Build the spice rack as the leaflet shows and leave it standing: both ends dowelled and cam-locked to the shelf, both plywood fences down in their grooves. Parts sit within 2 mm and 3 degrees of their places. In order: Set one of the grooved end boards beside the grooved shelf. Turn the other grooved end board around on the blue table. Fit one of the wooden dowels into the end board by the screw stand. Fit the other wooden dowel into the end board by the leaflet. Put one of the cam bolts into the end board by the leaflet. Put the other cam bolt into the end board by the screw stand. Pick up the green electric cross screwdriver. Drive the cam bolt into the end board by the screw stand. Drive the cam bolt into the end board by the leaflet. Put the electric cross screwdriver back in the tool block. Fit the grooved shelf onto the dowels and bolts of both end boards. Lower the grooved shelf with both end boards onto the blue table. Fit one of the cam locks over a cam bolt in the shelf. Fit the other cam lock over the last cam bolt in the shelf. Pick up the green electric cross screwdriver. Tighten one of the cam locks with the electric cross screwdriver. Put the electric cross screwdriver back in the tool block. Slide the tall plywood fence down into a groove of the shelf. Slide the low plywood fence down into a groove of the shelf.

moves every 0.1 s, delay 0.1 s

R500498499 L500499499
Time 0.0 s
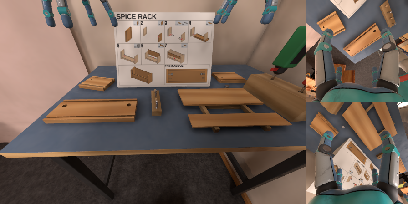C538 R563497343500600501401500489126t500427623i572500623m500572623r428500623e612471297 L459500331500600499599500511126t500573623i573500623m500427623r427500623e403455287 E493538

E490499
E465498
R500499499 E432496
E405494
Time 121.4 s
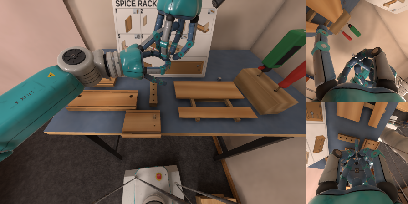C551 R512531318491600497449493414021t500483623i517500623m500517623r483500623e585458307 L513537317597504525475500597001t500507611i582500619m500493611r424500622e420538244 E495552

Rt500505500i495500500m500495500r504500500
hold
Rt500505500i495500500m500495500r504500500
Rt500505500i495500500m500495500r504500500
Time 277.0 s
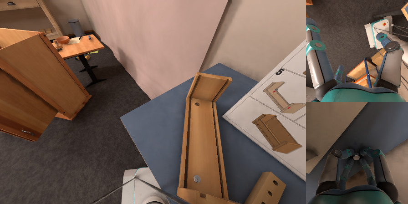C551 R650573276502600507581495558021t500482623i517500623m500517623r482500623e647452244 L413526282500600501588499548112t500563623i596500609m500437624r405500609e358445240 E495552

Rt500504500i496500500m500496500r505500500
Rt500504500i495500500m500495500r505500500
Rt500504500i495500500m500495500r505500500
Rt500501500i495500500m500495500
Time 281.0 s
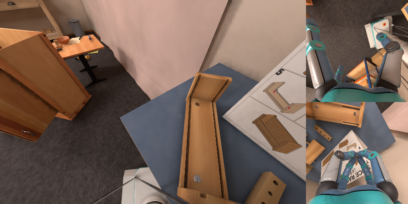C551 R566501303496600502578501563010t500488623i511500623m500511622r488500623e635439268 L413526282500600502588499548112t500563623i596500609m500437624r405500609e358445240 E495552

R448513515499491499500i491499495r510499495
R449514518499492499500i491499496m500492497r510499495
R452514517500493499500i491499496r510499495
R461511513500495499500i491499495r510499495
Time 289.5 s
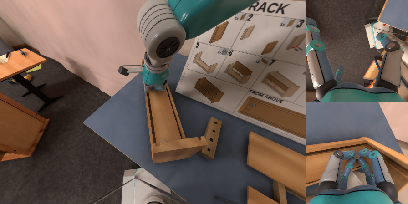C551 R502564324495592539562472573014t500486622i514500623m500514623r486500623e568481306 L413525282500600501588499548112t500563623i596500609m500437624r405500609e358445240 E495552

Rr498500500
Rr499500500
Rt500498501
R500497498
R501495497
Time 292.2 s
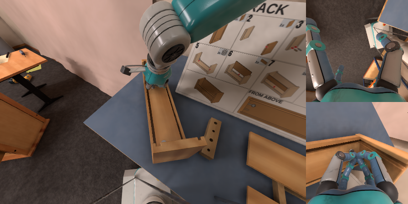C551 R503563326495588548563466570002t500491621i508500621m500507621r492500621e569481306 L413526282500600502588499548112t500563623i596500609m500437624r405500609e358445240 E495552

R500503499t500498501i502500501m500503501r498500501e500504499
R500502499i503500502
R500503499r498500501
R501503500t500496502m500502501
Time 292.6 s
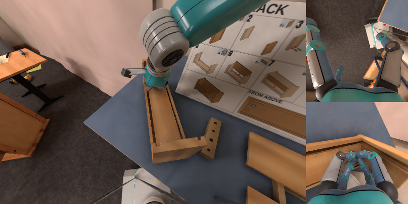C551 R503565326495588548563466570004t500492622i510500622m500509622r490500622e568481306 L413526282500600502588499548112t500563623i596500609m500437624r405500609e358445240 E495552

R501503500t500495503r499500501
Rt500494504
Rt500493504
Rt500492504r498500502
Rt500491504
R501500500t500490505r497500502
R501495499t500489505
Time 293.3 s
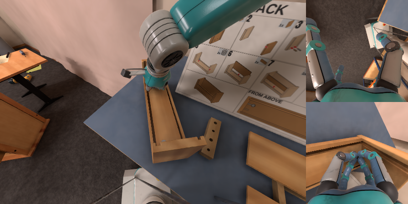C551 R503565326494587548563466570005t500493621i511500623m500511623r491500623e568482306 L413526282500600502588499548112t500563623i596500609m500437624r405500609e358445240 E495552

R500490496499500500500
R499487491497500500500t500492503r499500500
R499484487495500499500t500501499r501500499
R498484485494500499500t500505498e500486503
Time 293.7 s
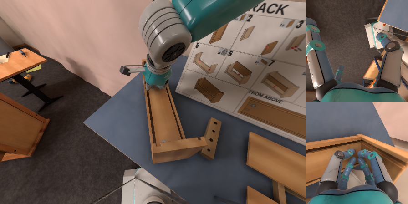C551 R503562324495589546563467570015t500482626i511500623m500511623r488500624e569480306 L413526282500600501588499548112t500563623i596500609m500437624r405500609e358445240 E495552

R498487487495500499500t500506497
R499491490496500499500
R500494494
Rt500501500
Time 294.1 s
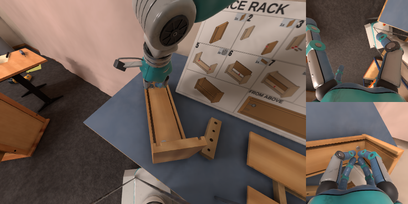C551 R502557319496592539563472573010t500488623i511500623m500511623r489500623e569475307 L413525282501600501588499548112t500563623i596500609m500437624r405500609e359445240 E495552

Rt500501500
hold
hold
R501484490t500492500i508500500m500509500r492500500
R503468480t500483500i517500500m500517500r483500500
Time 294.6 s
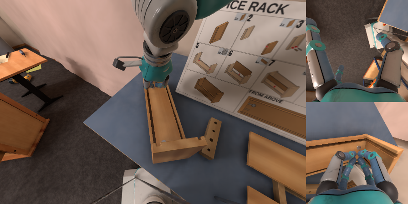C551 R502556318496592539563472573009t500489623i511500623m500511623r489500623e569475307 L413525282500600502588499548112t500563623i596500609m500437624r405500609e358445240 E495552

R509459477t500477500i523500500m500524500r476500500
R517458480498499500500i519500500m500519500e518471502
R530462491494495499500r488500500e535467499 Le500499500
R542468504490491498500e551468494 Le500499500
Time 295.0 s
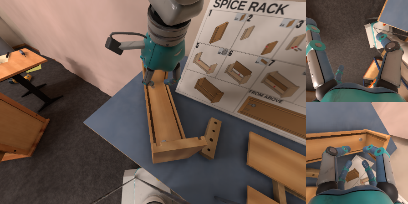C551 R506541310495592538562473574049t500468623i530500623m500531623r470500623e574465308 L413525282501600502588499548112t500563623i596500609m500437624r405500609e359445240 E495552

R549473511488490497500e558471487
R553474514488489497500e558473481
R552475515488489497500e554477477
R553475515489490497500e549479474
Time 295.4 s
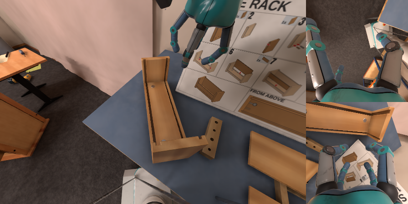C551 R527528313495597522549484585057t500465623i535500623m500536623r465500623e598451303 L413525282500600501588499548112t500563623i596500609m500437624r405500609e359444240 E495552

R553476509490491497500
R552473503491492498500
R550472491494495500500
R549472482
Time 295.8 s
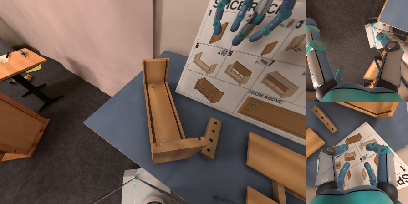C551 R550518316496600506537496593058t500465623i536500623m500536623r464500623e618444290 L413526282501600501587499548112t500563623i596500609m500437624r405500609e359445240 E495552

R549472477499499501500
R548471476498499501500
R548471475498500501500
R548472476499500502500
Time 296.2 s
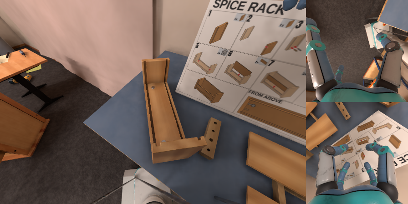C551 R572506307494600503535499594058t500465623i536500623m500536623r464500623e635439268 L413526282501600501588499548112t500563623i596500609m500437624r405500609e359445240 E495552

R548473475499499502500
R548475475498499501500
R548484474
R547495473499498498500
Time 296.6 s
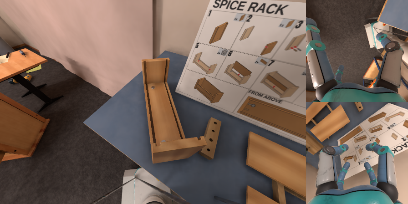C551 R593494296491600501534502594058t500465623i536500623m500536623r464500623e644437240 L413526282500600501588499548112t500563623i596500609m500437624r405500609e358445240 E495552

R547508471500497497500e500508449
R547517470500497496500
R547520469500497496500
R546520470500497496500
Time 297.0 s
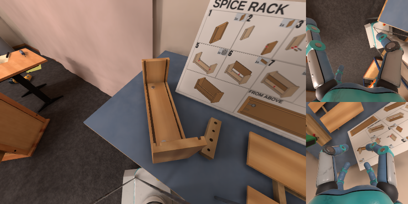C551 R614497284494600501531501595058t500465623i536500623m500536623r464500623e644440216 L413525282501600501588499548112t500563623i596500609m500437624r405500609e359445240 E495552

R537516476500497496500
R527511482499498497500e494503480
R514505491
R504501498500499499500
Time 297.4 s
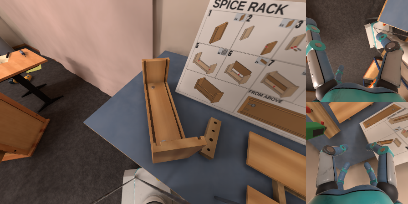C551 R630504273499600500527500596058t500465623i536500623m500536623r464500623e640441202 L413525282500600502588499548112t500563623i596500609m500437624r405500609e359445240 E495552

hold
hold
hold
hold
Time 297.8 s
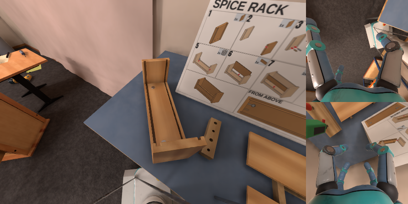C551 R631505272500600500526500597058t500465623i536500623m500536623r464500623e640441201 L413526282500600502588499548112t500563623i596500609m500437624r405500609e359445240 E495552

B498500495
B493500482
R500499497 B487500463
R501498495 L501498497 B482500448
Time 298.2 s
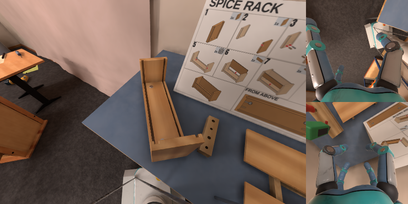C552 R631505272500600499526501597058t500465623i536500623m500536623r464500623e640441203 L413526282501600501588499548112t500563623i596500609m500437624r405500609e358445238 E495552

B480499441
R501499500500501500500 B481498441
B485498448
B491497464
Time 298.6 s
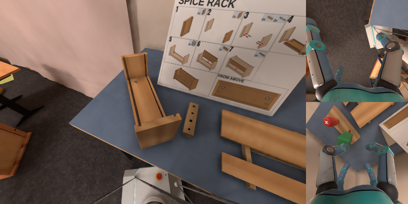C551 R631505272500600500527500596058t500465623i536500623m500536623r464500623e640441203 L413526282500600502588499548112t500563623i596500609m500437624r405500609e358445239 E495552

R499499501
hold
R499499503
L499499499
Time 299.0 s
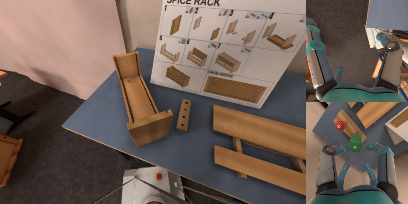C552 R631505272500600500527500596058t500465623i536500623m500536623r464500623e640441200 L413526282500600501588499548112t500563623i596500609m500437624r405500609e358445240 E495552

L499498497
hold
hold
hold
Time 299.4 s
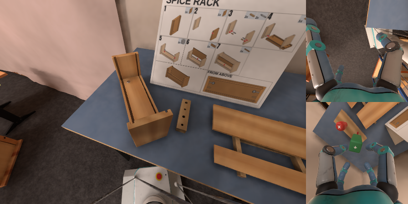C551 R631505272500600500527500596058t500465623i536500623m500536623r464500623e640441201 L412526282500600502588499548112t500563623i596500609m500437624r405500609e358445240 E495552

R500499499
hold
R500501499500495500500 B500500500
R501505499500487500500
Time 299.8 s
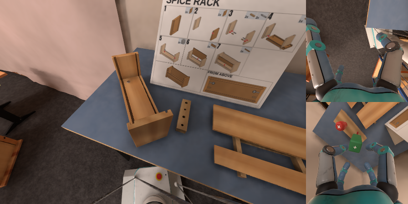C551 R631505272500600500526500597058t500465623i536500623m500536623r464500623e640441201 L412526282500600502588499548112t500563623i596500609m500437624r405500609e358445240 E495552

R501510499500479500500
R501512498500474500500
R501514498500474500500
R502517499501477500500e501502502
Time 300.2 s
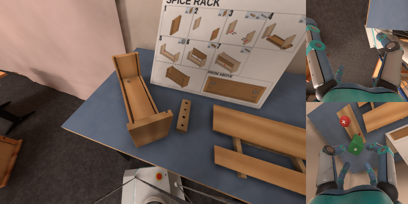C551 R631510272500600500493500600058t500465623i536500623m500536623r464500623e640441201 L412526282500600502588499548112t500563623i596500609m500437624r405500609e358445240 E495552

R501523499501484500500e502503504
R500531499500493500500e505503510
R500537499
R501540500
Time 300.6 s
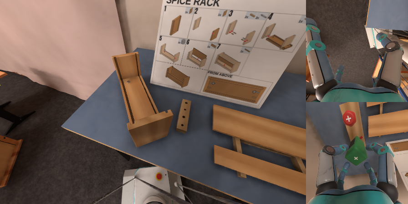C551 R632522271500600500474500597058t500465623i536500623m500536623r464500623e641442204 L412526282500600502588499548112t500563623i596500609m500437624r405500609e359445240 E495552

R500536500
R500527499
R500516499
R500506499
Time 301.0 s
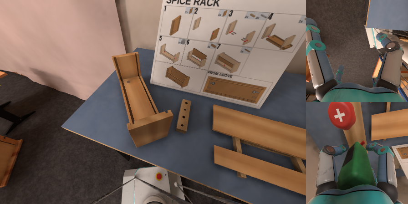C551 R632537271500600500474500597058t500465623i536500623m500536623r464500623e644441213 L412526282500600501588499548112t500563623i596500609m500437624r405500609e359445240 E495552

hold
hold
Rt500504500i496500500m500496500r504500500
Rt500505500i495500500m500495500r505500500
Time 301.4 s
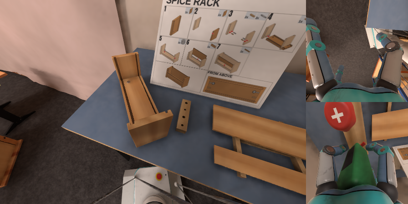C551 R632538271500600500474500597058t500465623i536500623m500536623r464500623e644441214 L412526282500600502588499548112t500563623i596500609m500437624r405500609e359445240 E495552

Rt500505500i495500500m500495500r505500500
Rt500505500i495500500m500495500r505500500
Rt500505500i495500500m500495500r505500500
Rt500505500i495500500m500495500r505500500
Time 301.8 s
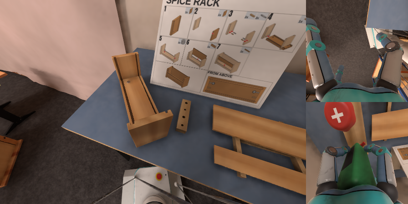C551 R632538271500600500474500597046t500471623i530500623m500530623r470500623e644441214 L412526282500600502588499548112t500563623i596500609m500437624r405500609e359445240 E495552

Rt500505500i495500500m500495500r505500500
Rt500505500i495500500m500495500r505500500
Rt500502499i498500499m500498499r502500499
Rt500515493i479500490m500479490r521500490
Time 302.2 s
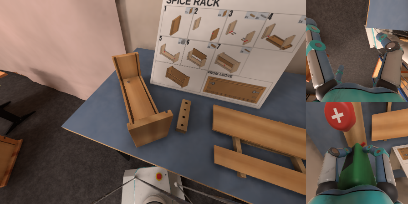C551 R632538271500600500474500597039t500475624i526500624m500527624r474500624e644441214 L412526282500600502588499548112t500563623i596500609m500437624r405500609e359445240 E495552

Rt500527484i463500476m500463476r537500476
Rt500534477i455500464m500455464r544500464
Rm500456465
Rr543500466
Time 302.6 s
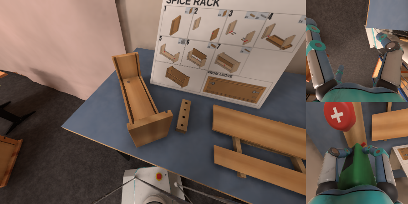C551 R632538271500600500474500597035t500477622i524500622m500525622r476500622e644441214 L412526282500600501588499548112t500563623i596500609m500437624r405500609e358445240 E495552

Ri457500466
hold
hold
hold
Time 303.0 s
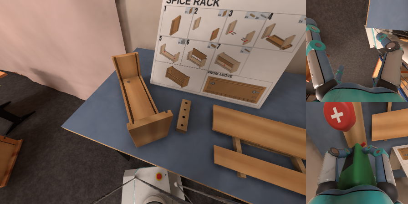C551 R632538271500600500474500597035t500477622i524500622m500525622r476500622e644441214 L412526282500600502588499548112t500563623i596500609m500437624r405500609e358445240 E495552

hold
R500497500
hold
hold
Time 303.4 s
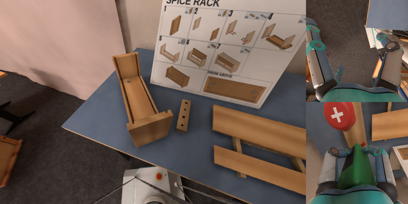C551 R632538271500600500474500597035t500477622i524500622m500525622r476500622e644441214 L412526282500600502588499548112t500563623i596500609m500437624r405500609e358445240 E495552

hold
R499491501
R499481501
R499469500e495502479
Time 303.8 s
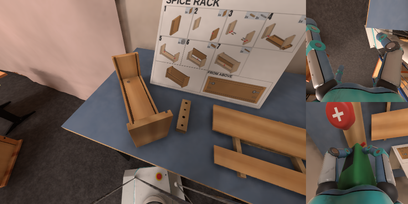C551 R632536272500600500474500597035t500477622i524500622m500525622r476500622e644441214 L412526282500600501588499548112t500563623i596500609m500437624r405500609e358445240 E495552

R499459500501499500500e493502475
R494455503500498500500e495501483
R486460507500495501500e499502494
R474470514499484502500e504501513
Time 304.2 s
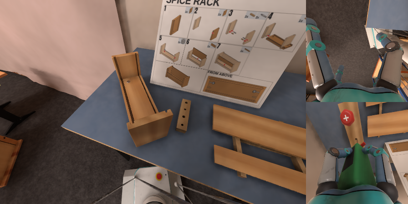C551 R630519273500600500472500596035t500477622i524500622m500525622r476500622e642441205 L412525282500600502588499548112t500563623i596500609m500437624r405500609e358445240 E495552

R464478520497473502500e509500531
R456484524497468502500
R452487526498467502500
R450488526497467502500
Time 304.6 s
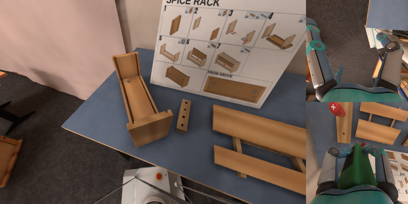C551 R613510282498600496436502577035t500477622i524500622m500525622r476500622e645441217 L412526282500600501588499548112t500563623i596500609m500437624r405500609e358445240 E495552

R449487526497467502500
R450487525498468503500
R448486523498468503500
R446485521499467501500
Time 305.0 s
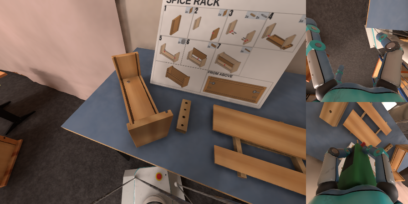C551 R591505293498600491407502537035t500477622i524500622m500525622r476500622e643438244 L412526282500600502588499548112t500563623i596500609m500437624r405500609e358445240 E495552

R445484519501468501500e470489558
R444484518501468501500e464487554
R444483518501468501500e459489551
R444483518501468501500e456492546
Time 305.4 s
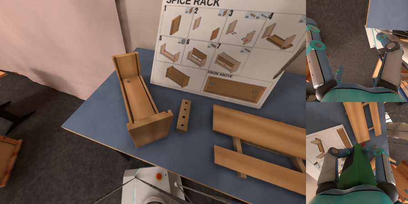C551 R567499302503600491401502487035t500477622i524500622m500525622r476500622e631433271 L412526282500600502588499548112t500563623i596500609m500437624r405500609e359445240 E495552

R444483517501467501500e453493541
R444484517501467501500e450495536
R444485517501468501500e449497531
R445490516501469501500e448500527
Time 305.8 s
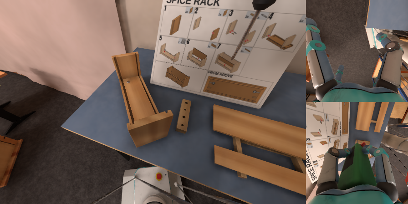C551 R542493310506600494419501441035t500477622i524500622m500525622r476500622e610430290 L412526282500600502588499548112t500563623i596500609m500437624r405500609e359445240 E495552

R446497515501469502500e449505523
R447509514501470502500e451512521
R448520513501473502500e452518518
R449526512501473503500e454521514
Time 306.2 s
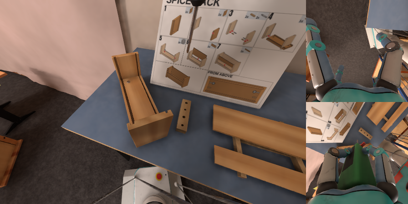C551 R518495318506600497454500411035t500477622i524500622m500525622r476500622e587433301 L412526282500600502588499548112t500563623i596500609m500437624r405500609e359445240 E495552

R450529511501473503500e454526511
R450529512501473503500e452526507
R449529512500473503500e451526502
R449529512500473503500
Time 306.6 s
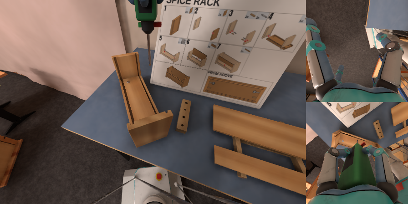C551 R495508323504600499494499400035t500477622i524500622m500525622r476500622e566443306 L412526282500600502588499548112t500563623i596500609m500437624r405500609e359445240 E495552

R452528511501474503500
R462521509501479502500
R475514507501486502500
R487506504501493502500
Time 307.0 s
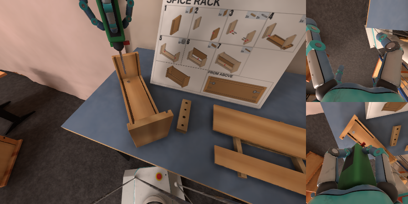C551 R476519328501600499529499404035t500477622i524500622m500525622r476500622e545455304 L412526282500600501588499548112t500563623i596500609m500437624r405500609e359445240 E495552

R495501502501497501500
R499499501
hold
hold
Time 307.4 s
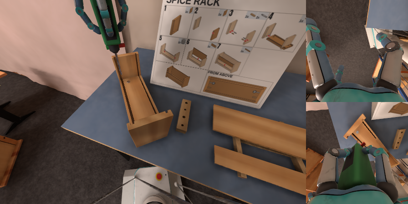C551 R473521329500600500533500406035t500477622i524500622m500525622r476500622e540458302 L412526282500600501588499548112t500563623i596500609m500437624r405500609e359445240 E495552

hold
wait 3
R500498498
hold
hold
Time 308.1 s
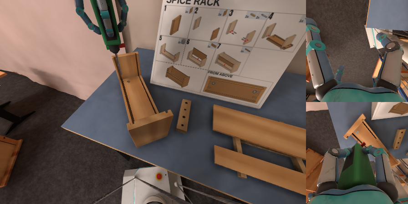C551 R473521329500600500533500406035t500477622i524500622m500525622r476500622e541458302 L412526282500600501588499548112t500563623i596500609m500437624r405500609e359445240 E495552

hold
R502503503
R504508507
R506512510
R506513511
